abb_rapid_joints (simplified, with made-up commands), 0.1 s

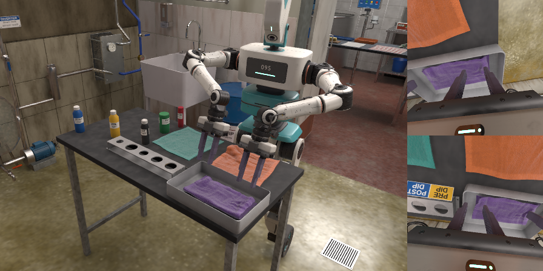R joints 99 9 -111 72 -93 67 -108, 605 -44 98, 32 -4 -95, 11 99 0, 44. L joints 91 30 -100 76 79 -64 41, 638 160 86, 35 -6 -93, 17 99 0, 50. Torso joints 392. Base. Camera 1604 547 791, -77 -46 -45, -53 85 3
T_ROB_R: MoveAbsJ [99.4,9.4,-111.4,72.3,-93.4,67.3,-108.2], v10, fine, tool0;
T_ROB_R: g_MoveTo 44.2;
T_ROB_L: MoveAbsJ [90.9,29.5,-100.5,76.4,79.3,-64.2,41.1], v10, fine, tool0;
T_ROB_L: g_MoveTo 50.2;
Set_torso [391.6];
Set_base [0.0,0.0,0.0];

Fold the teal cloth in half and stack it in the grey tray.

T_ROB_R: MoveAbsJ [102.2,17.0,-110.7,82.2,-90.5,70.0,-109.1], v400, fine, tool0;
T_ROB_L: MoveAbsJ [91.5,29.7,-100.4,84.9,77.5,-66.2,46.4], v400, fine, tool0;
